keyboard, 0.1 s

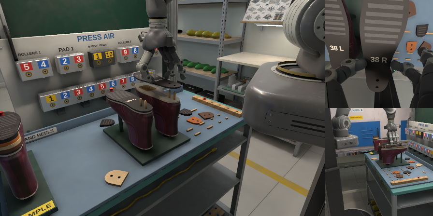R -16 226 741, 0 100 0, 75 0 66, 51, tips 0 -39 163, 30 95 176, 0 36 166, -30 95 176. Base. Camera 479, -1 42 91, 100 2 0

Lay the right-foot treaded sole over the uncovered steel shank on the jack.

> f2 s1 x15
